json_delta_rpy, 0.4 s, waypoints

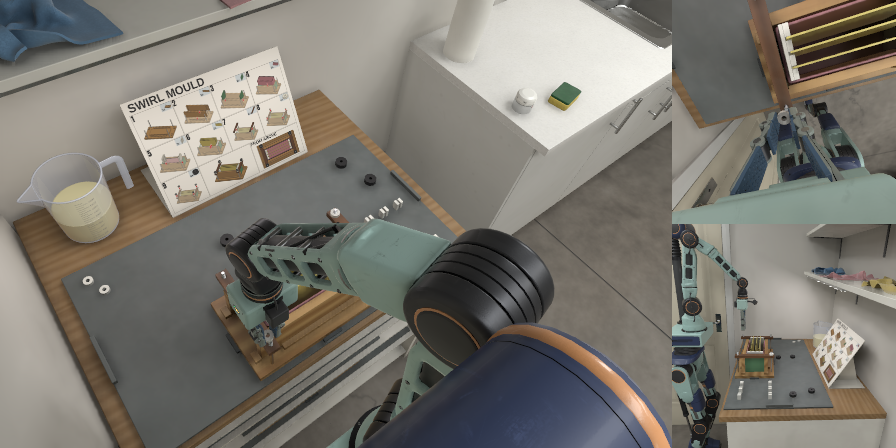R 320 58 197, -1 0 -100, 0 -100 0, 19. Base. Camera -1 222 1052, 42 -39 -82, -60 -80 8

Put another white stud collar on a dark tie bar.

{"arm": {"position": {"x": -0.5, "y": -3.0, "z": -20.4}, "rotation": {"roll": -0.4, "pitch": 0.0, "yaw": 0.0}, "grip": 0.00}, "base": {"forward": -0.1, "left": -0.1, "turn_left": 0.0}}
